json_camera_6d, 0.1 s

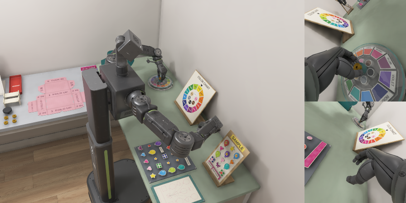R 293 192 1594, -5 77 63, -12 -63 76, 45, tips 12 11 105, 20 68 105, 5 68 105, -8 34 55, -18 33 50. L 68 -187 2150, -4 77 64, -58 -54 61, 18, tips 16 -23 105, 20 -54 105, 5 -54 105, -8 -36 47, -18 -35 43. Base. Camera 1265, 5 -77 -64
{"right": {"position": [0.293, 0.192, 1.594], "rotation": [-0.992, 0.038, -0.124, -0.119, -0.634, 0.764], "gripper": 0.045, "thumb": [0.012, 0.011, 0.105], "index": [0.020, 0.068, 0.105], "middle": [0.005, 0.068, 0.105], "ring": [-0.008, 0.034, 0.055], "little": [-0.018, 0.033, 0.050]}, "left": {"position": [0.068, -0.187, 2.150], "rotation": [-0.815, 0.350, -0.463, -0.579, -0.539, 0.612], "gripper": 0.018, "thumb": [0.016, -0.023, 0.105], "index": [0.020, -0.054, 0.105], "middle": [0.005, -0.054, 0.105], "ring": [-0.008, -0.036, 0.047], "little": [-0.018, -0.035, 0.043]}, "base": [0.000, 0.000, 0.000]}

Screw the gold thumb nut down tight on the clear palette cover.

{"right": {"position": [0.293, 0.192, 1.595], "rotation": [-0.992, 0.037, -0.124, -0.119, -0.634, 0.764], "gripper": 0.044, "thumb": [0.012, 0.010, 0.105], "index": [0.020, 0.069, 0.105], "middle": [0.005, 0.068, 0.105], "ring": [-0.008, 0.035, 0.055], "little": [-0.018, 0.033, 0.050]}, "left": {"position": [0.068, -0.186, 2.149], "rotation": [-0.738, 0.403, -0.542, -0.674, -0.491, 0.552], "gripper": 0.019, "thumb": [0.016, -0.022, 0.105], "index": [0.019, -0.055, 0.105], "middle": [0.005, -0.055, 0.105], "ring": [-0.009, -0.035, 0.047], "little": [-0.018, -0.034, 0.043]}, "base": [0.000, 0.000, 0.000]}
